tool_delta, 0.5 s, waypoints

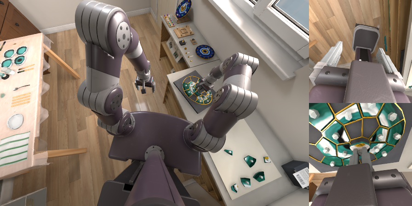R 376 766 401, -8 100 -6, 52 -1 -85, 12. L -59 622 344, 0 100 0, 99 0 -17, 94. Base. Camera 1587, 0 93 36, 100 0 0

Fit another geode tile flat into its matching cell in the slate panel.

R501500506500500501488 L500500500500500500500 B500500500
